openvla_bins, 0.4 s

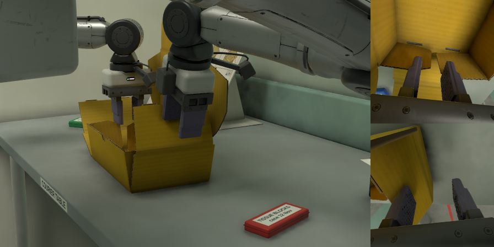R -6 -4 908, -11 89 44, 41 45 -79, 58. L -125 -15 1170, 0 97 23, -91 10 -41, 32. Base. Camera 336, 0 -97 -23

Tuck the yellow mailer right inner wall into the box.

112 137 165 128 128 128 157 128 128 128 128 128 128 88 128 128 128
